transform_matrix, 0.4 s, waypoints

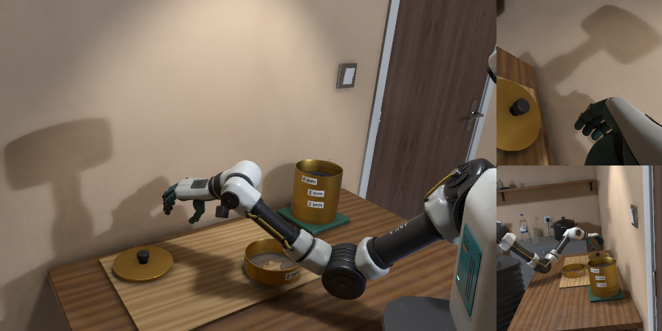R 669 -348 132, 38 -29 -88, 92 13 36, 50, tips 15 14 124, 21 80 125, 4 79 125, -13 80 122, -27 82 110. Base. Camera 311 573 654, 18 -92 -36, -97 -22 6
matrix: -0.006 0.924 0.382 0.669 0.949 0.127 -0.290 -0.348 -0.317 0.361 -0.877 0.132; gripper: 0.050; thumb: 0.015 0.014 0.124; index: 0.021 0.080 0.125; middle: 0.004 0.079 0.125; ring: -0.013 0.080 0.122; little: -0.027 0.082 0.110
base: 0.000 0.000 0.000

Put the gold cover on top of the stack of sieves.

matrix: -0.461 0.780 0.423 0.730 0.791 0.577 -0.202 -0.275 -0.402 0.242 -0.883 0.094; middle: 0.004 0.080 0.125
